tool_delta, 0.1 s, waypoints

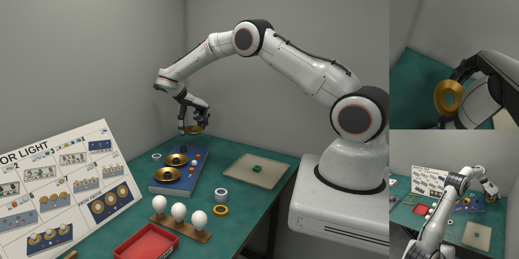R -15 497 1246, 2 100 1, 74 -2 67, 88, tips 21 10 177, 34 119 178, 9 120 178, -14 60 83, -30 58 76. Base. Camera 594, 0 37 93, 100 1 0

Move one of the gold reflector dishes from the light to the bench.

R518535538500501495486t500506500i500498500m500497500r500500500l500500501 B500500500
